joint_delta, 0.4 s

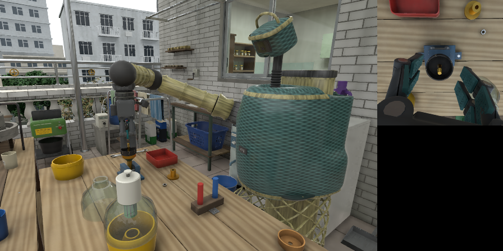R joints 113 29 85 99 111 93 -106, 701 1 146, 0 0 -100, 7 100 0, 70. Torso joints 426. Camera 776 768 390, -36 -90 -25, -93 37 0

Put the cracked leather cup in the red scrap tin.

R483504487516481477506500
